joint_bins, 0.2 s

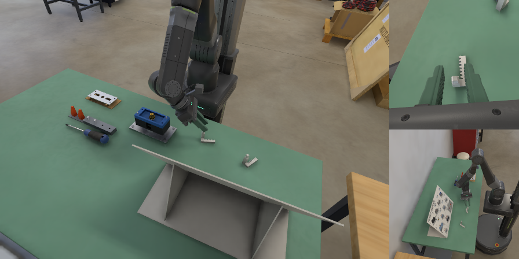R joints -8 39 110 50 57 36, 331 142 77, -28 61 -74, 91 42 1, 25. Torso joints 506. Base. Camera 852 330 612, -64 -28 -71, -46 88 7

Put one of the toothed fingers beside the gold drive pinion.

128 132 128 130 125 124 59 128 128 128 128
